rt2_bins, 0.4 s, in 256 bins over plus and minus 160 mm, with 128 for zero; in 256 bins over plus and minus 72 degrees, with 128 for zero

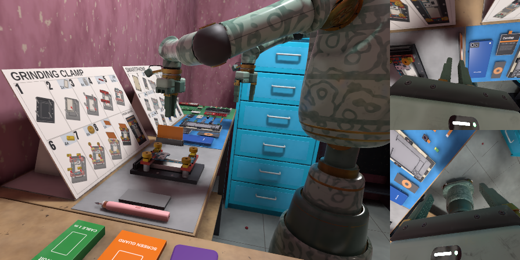R 446 -44 149, 0 0 -100, 0 -100 0, 110. L 459 382 121, -1 0 -100, 26 -96 0, 16. Base. Camera -208 950 310, 67 -70 -27, -71 -70 7

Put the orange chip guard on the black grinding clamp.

0 128 128 128 128 128 128 0 136 117 112 129 128 153 218 128 128 128
